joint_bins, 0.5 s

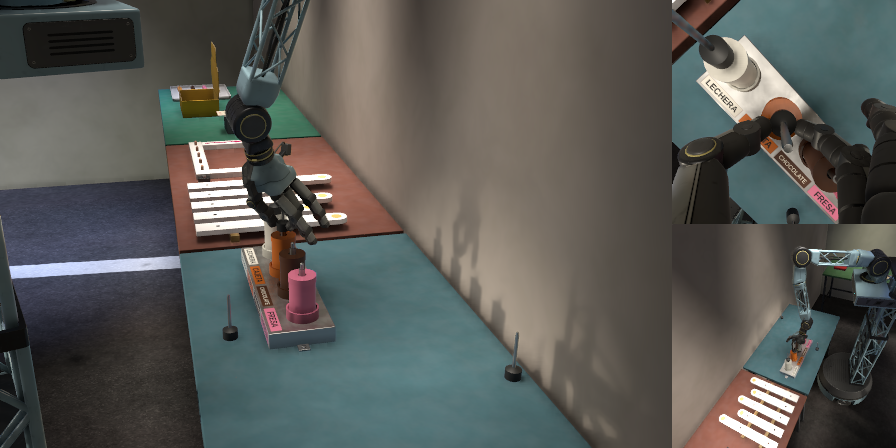R joints -12 77 18 113 -155 33 -131, 556 290 949, 32 16 -93, 50 -87 2, 24, tips 0 -26 175, 30 95 176, 0 21 177, -30 98 175. Torso joints 935. Camera -91 -1154 1576, 44 81 -37, 88 -48 1

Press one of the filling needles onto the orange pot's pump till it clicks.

128 123 128 133 129 128 129 50 128 119 129 128 130 127 128 139 131 128 130 127 129
